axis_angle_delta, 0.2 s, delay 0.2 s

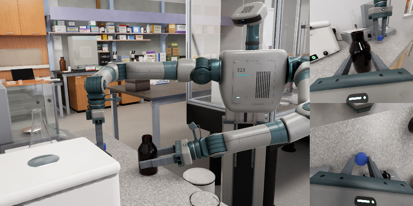R 451 -651 955, 0 0 -100, 90 43 0, 45. L 560 -437 957, 12 -97 -21, -99 -12 0, 69. Camera 1419 -226 1351, -96 -19 -21, -18 98 -3

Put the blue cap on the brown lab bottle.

right position: 6.5 7.5 6.2; rotation: -0.01 0.01 1.00 15.0; gripper: 3.5
left position: 0.0 0.1 0.0; rotation: 0.61 0.80 0.03 0.1; gripper: 5.9
